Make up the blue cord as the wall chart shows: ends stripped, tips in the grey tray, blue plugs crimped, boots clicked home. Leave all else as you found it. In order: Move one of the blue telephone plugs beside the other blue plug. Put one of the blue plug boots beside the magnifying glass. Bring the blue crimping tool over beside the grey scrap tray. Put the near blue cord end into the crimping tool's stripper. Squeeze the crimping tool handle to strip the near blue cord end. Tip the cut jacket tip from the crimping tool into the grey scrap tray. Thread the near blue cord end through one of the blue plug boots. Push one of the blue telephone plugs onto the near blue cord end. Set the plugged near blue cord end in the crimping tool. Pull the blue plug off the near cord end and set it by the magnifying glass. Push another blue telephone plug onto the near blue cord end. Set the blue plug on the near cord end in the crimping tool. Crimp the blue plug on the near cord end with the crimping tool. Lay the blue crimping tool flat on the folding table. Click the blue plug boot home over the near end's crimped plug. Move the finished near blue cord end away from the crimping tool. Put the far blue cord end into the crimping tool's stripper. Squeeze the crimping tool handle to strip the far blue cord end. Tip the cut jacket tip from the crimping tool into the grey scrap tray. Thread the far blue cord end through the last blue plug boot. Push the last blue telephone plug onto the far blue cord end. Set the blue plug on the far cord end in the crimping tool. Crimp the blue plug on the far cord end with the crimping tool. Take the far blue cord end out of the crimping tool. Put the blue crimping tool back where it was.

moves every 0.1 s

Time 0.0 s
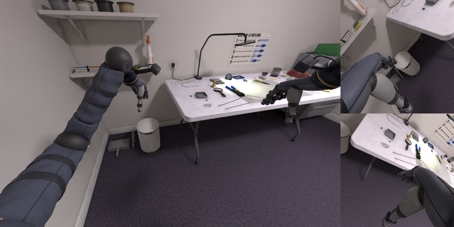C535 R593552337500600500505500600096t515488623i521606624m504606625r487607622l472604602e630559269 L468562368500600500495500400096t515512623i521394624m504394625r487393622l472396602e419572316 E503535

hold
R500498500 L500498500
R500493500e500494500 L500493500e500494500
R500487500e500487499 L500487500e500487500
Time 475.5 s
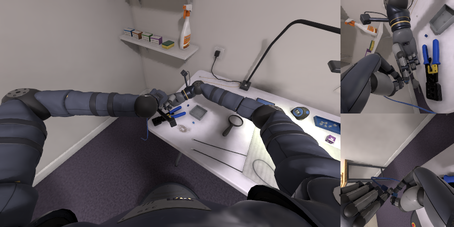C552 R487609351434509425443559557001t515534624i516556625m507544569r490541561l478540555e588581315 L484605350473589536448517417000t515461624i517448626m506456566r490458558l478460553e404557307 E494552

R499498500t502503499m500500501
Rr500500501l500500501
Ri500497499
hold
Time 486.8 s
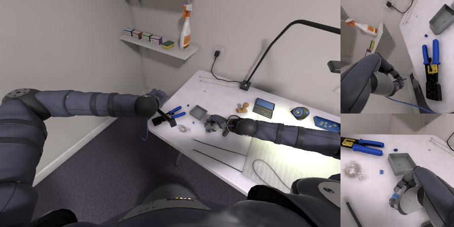C552 R553639339464593499485495599008t516530624i516561625m507545564r490542557l478541553e633564271 L484605350473589536448517417000t516461624i517448626m506456564r490457557l478458552e404557307 E494552

hold
Rt499498500
hold
R500497500
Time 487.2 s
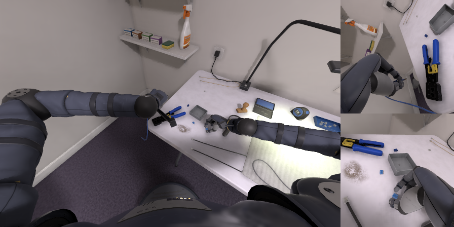C552 R553639339464593499485495599008t516529624i516561625m507545564r490542557l478541553e633564271 L484605350473589536448517417000t516461624i517448626m506456564r490457557l478458552e404557307 E494552

R500491500
R500485500t500501500i500501500m500500502r500500502l500500502
R500483500t500502500i499502500m500501504r500498503l500499504
R500487500m500501504r500499503
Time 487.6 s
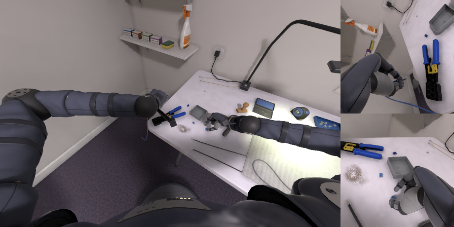C552 R553634339464593499486495599009t515529624i516562625m507545566r490542559l478541555e634561269 L484605350473589536448517417000t516461624i517448626m506456564r490457557l478458552e404557307 E494552

R500494500m499499506
Rr500500502l501500502
Rm500500502
Rm500500502r500500502
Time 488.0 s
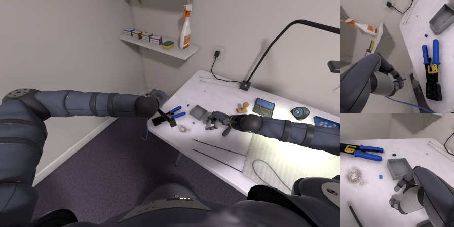C552 R553633339464593499485495599008t515530624i515563625m506544572r490541562l478540557e634561269 L484605350473589536448517417000t516461624i517448626m506456564r490457557l478458552e404557307 E494552

R499493502497499502500r500500502l500500501
R496481505492498506500r500500502
R491473509488498508500m500500501r500500502
R484474512486497509500l501499501
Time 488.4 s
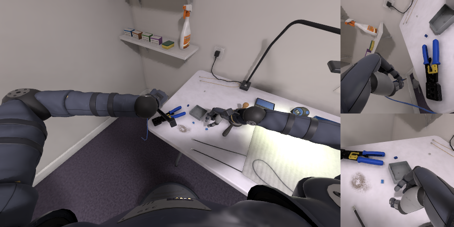C552 R551626341457590489484504599008t515530624i515563625m506544574r490541565l478540558e633559271 L484605350473589536448517417000t516461624i517448626m506456564r490457557l478458552e404557307 E494552

R478478514485496510500r500499501
R475482516485496510500
R473485516485497510500
R471488516485497510500
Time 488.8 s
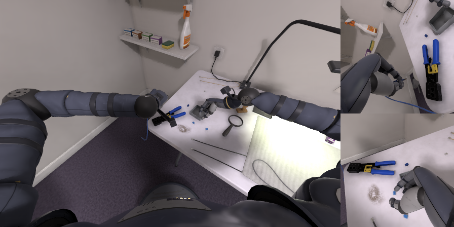C552 R540617346446578467476523594008t515530624i515563625m506544574r490540566l479539559e628562282 L484605350473589536448517417000t516461624i517448626m506456564r490457557l478458552e404557307 E494552

R470490516485497510500
R470493516485497509500
R470494515485497509500 Lt500492498i501508498
R469496514486497510500e473511529
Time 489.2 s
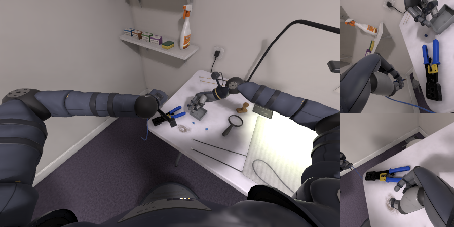C552 R526613353438560449467540586008t515530624i515563625m506544574r490540566l479539559e618568296 L484605350473589536448517417000t515461624i517448626m506456564r490457557l478458552e404557307 E494552

R468497513486497510500
R467498512486497509500
R467499511485497509500
R467499509485497509500
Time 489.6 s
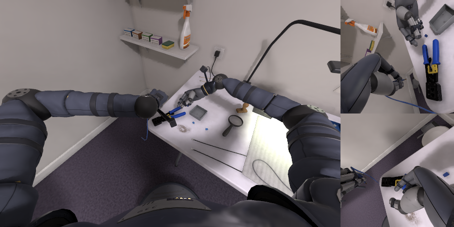C552 R512611357434537434456552573008t515530624i515563625m506544574r490540566l479539559e604574308 L484605350473589536448517417000t515461625i517448626m506456564r490457557l478458552e404557307 E494552

R466500506486497509500
R465501502486498510500
R466502497486498510500
R468501490486497509500e474514507
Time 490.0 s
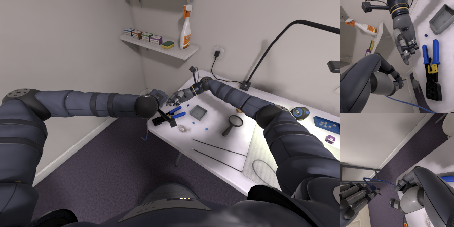C552 R497610358434512426445559559008t515530624i515563625m506544574r490540566l479539559e589581314 L484605350473589536448517417000t515461625i517448626m506456564r490457557l478458552e404557307 E494552

R475501488488497507500e481510504
R488501493494499504500
hold
hold
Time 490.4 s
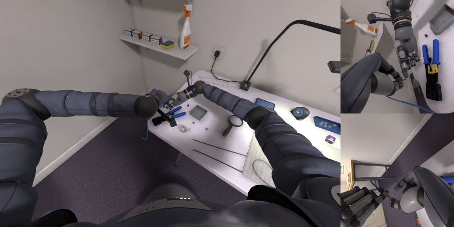C552 R491610355435499424440561551008t515530624i515563625m506544574r490540566l479539559e584584315 L485605350473589536448517417000t515461625i517448626m506456564r490457557l478458552e404557307 E494552

hold
R497498495496501495500t500501500i500498500
R494497491493501490500t500502499i501497499m500500499r500500499l500500499
R494497491496501493500t499503500i500497500m500500501r500500501l500500501
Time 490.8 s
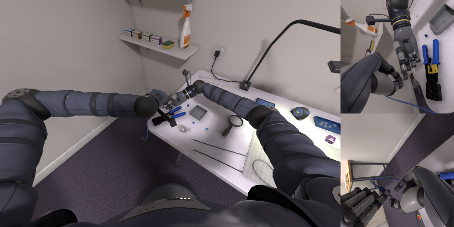C552 R489609353434500425445568548006t515531624i515562625m506544574r490540565l479539559e585582315 L484605350473589536448517417000t515461625i517448626m506456564r490457557l478458552e404557306 E494552

R495499493t500502500i500497500m500499500r501500500l501500500
R496500495i500498500m500500498r500500499l500500499
R497500497m499500500r500500501l501500500
Ri500501500m500500501r500500501l500500501
